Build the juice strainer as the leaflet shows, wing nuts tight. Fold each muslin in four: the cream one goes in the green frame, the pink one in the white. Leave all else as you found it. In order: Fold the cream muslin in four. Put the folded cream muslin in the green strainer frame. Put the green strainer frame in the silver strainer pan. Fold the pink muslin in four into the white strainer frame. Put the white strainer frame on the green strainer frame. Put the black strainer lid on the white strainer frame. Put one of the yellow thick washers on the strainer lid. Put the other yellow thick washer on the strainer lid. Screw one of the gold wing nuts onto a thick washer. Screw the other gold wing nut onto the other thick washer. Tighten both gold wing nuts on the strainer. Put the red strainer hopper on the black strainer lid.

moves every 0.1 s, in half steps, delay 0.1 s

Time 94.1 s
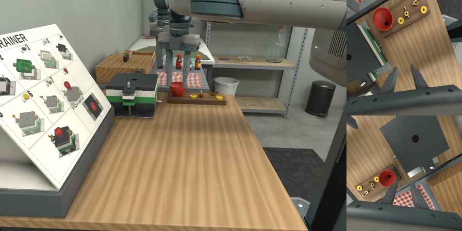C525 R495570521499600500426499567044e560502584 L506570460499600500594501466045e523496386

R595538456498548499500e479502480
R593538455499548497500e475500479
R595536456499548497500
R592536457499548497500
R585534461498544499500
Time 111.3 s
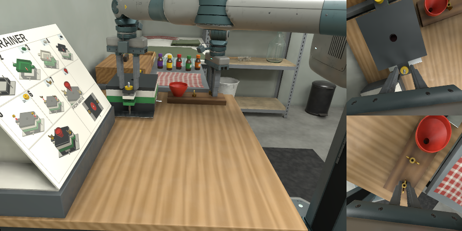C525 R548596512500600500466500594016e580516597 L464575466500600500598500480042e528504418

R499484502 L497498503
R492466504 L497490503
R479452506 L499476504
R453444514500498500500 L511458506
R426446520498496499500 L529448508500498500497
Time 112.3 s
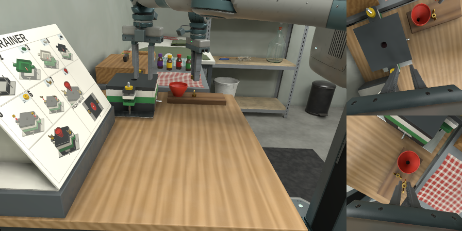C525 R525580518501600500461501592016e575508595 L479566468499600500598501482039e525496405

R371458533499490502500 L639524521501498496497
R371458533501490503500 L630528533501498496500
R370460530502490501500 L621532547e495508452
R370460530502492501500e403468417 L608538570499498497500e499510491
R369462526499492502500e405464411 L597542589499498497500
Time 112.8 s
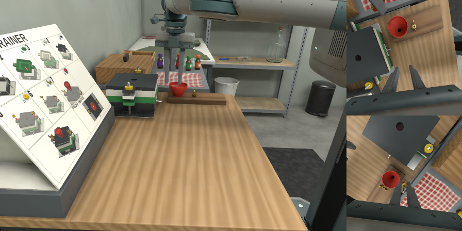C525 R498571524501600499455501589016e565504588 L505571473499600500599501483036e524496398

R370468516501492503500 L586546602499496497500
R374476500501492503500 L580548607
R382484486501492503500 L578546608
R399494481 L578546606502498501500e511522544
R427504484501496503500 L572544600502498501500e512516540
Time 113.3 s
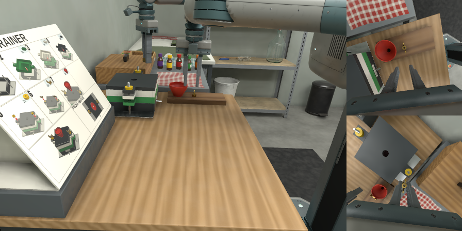C525 R472565525501600499450501587016e550501574 L523580493500600500599500485036e527502415

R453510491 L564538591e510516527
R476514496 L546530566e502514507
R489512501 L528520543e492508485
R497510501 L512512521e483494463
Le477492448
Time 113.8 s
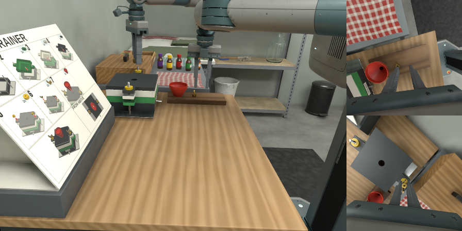C525 R464566523500600500449500586016e543501565 L534586508500600500599500486036e534506431

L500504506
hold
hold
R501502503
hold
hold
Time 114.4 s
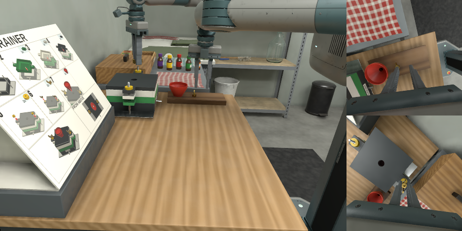C525 R464566523500600500449500586016e543501565 L534586508500600501599500486036e534507432

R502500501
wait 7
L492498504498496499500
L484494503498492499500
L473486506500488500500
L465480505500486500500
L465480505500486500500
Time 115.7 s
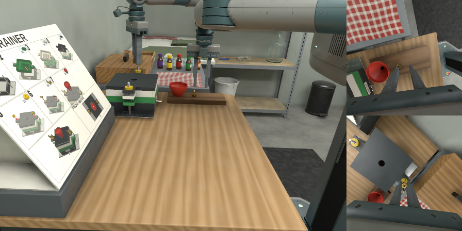C525 R464566522500600500449500586016e543501565 L532585508500600500599500489036e534506432

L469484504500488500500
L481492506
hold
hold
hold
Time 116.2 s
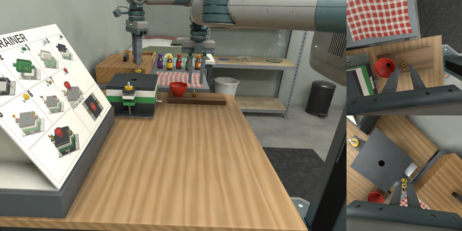C525 R464566522500600500449500586016e543501565 L527581508500600501600500496036e534504432

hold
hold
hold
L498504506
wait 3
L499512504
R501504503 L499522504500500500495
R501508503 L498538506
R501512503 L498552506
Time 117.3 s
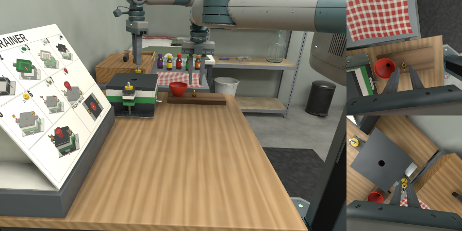C525 R464566522500600500449500586016e543501565 L527584509500600501600500496031e534506432

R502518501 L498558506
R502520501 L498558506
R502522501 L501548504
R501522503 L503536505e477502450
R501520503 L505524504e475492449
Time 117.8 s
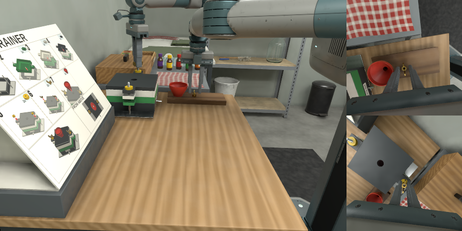C525 R465570522500600500449500586016e543502565 L527593509500600501600500496031e535512433

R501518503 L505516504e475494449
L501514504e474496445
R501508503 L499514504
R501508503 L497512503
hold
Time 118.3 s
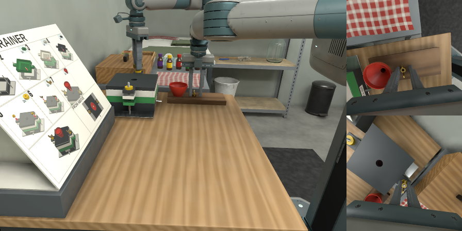C525 R465572522500600500449500586016e543503565 L528596509500600501600500496031e535513433

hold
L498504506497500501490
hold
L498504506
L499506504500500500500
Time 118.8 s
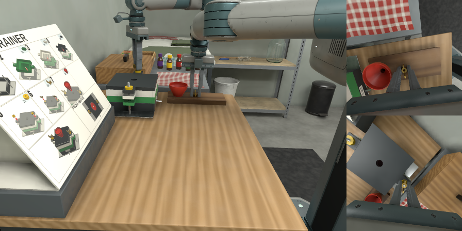C525 R465572522500600500449500586016e543504565 L528596509500600500600500496021e535513434

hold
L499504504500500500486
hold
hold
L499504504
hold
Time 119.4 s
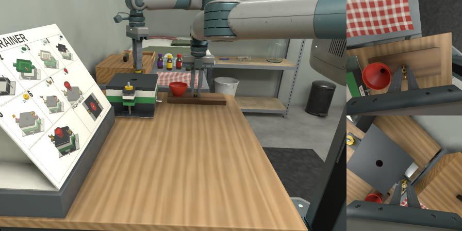C525 R465572522500600500449500586016e543504565 L528596509500600500600500496016e535513434

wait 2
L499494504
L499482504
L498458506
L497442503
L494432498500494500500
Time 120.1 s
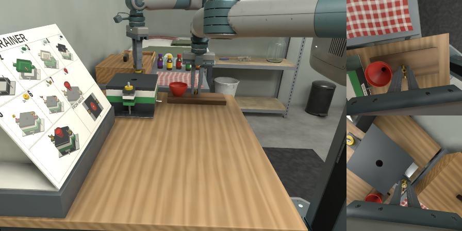C525 R464572522500600500449500586016e543504565 L528592509500600500600501496016e535512433

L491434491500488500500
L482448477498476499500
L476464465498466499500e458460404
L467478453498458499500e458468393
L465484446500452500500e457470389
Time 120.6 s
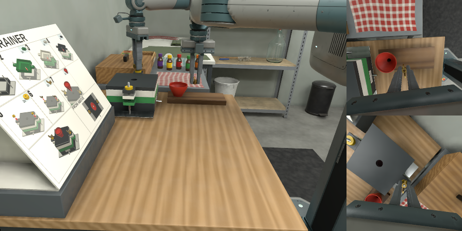C525 R464572522500600500449500586016e543504565 L526580504499600500599501510016e533504429

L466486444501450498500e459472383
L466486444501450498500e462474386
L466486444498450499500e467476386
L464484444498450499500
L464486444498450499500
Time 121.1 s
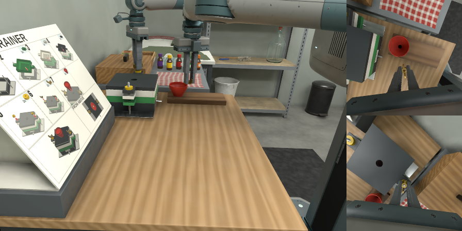C525 R464572522500600500449500586016e543504565 L518576491500600500588500547016e527499415

L466486444500450500500
L464486444500450500500
L466486444498450499500
L464486444498450499500
L465486446498450499500
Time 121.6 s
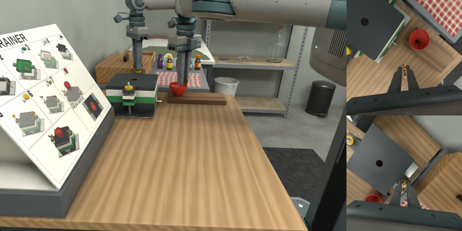C525 R464572522500600500449500586016e543504565 L512573480500600500569500573016e525497406

L460486451500450500500
L455486458500450500500e491482402
L447488470500450500500e493482420
L439490482500450500500
L434492490500450500500
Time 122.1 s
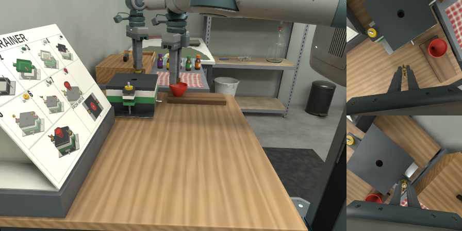C525 R464572522500600500449500586016e543504565 L503570470500600500539500592016e524494397

L430490494500450500500
L430490496499450502500
L430490496499450502500
L428490495499450502500
L429490493499450502500
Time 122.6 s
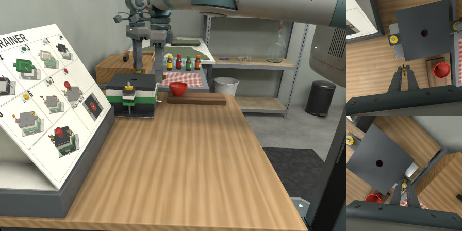C525 R464572522500600500449500586016e543504565 L489568469500600500504500600016e524494399

L430492496499450502500
L430492496499450502500e496496473
L428492495500450500500e498492480
L428492495500450500500e499494485
L430494496499456502500
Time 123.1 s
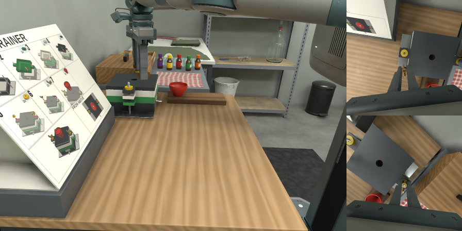C525 R464572522500600500449500586016e543504565 L475566467501600500469500595016e525494406

L435496497499464502500
L446504499499476502500
L460510501499486502500
L474514502
L484512503
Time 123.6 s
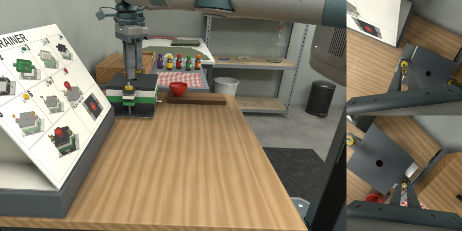C525 R464572522500600500449500586016e543504565 L464565466500600500450500587016e528496416

hold
hold
L496504505
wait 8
L495504503
L493508502
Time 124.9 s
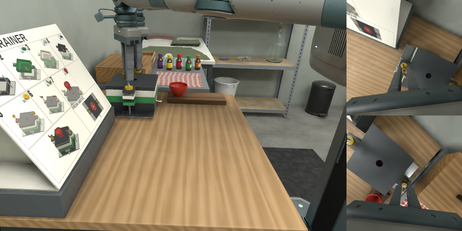C525 R464572522500600500449500586016e543504565 L464567466500600500450500586016e528497417

L492512499
L494516500
L493518502
L495520503
L495522503
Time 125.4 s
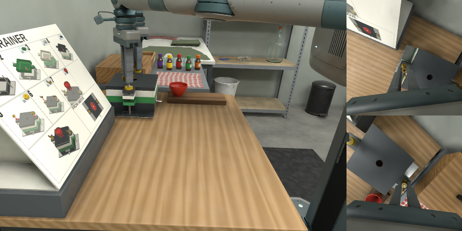C525 R464572522500600500449500586016e543504565 L463569465500600500450500586016e528498417

L497522503
L497520503
L497516503
L495512503
hold
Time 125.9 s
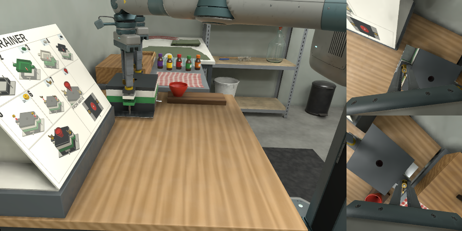C525 R464572522500600500449500586016e543504565 L463572465500600500450500586016e528500417

hold
hold
R501508503500546500500 L495510503498546499500
R501508503500592500500e479488468 L495510503498592499500
R501508503500630500500e479488468 L495510503498630499500
R501508503500644500500e476488465 L495510503498644499500
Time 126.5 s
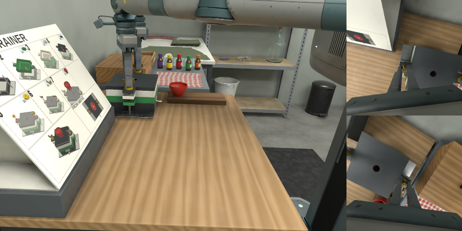C525 R464572522499600500485500599016e543503565 L463572465500600500485500599016e528501417

R501508503500648500500e474486464 L495510503498648499500
R501508503500648500500 L496510501498648499500
R501508503498648499500e477490467 L496510501499648502500e482498435
R501508503498650499500e478490465 L496510501499648502500e480496432
R501506503498650499500 L496510501499650502500
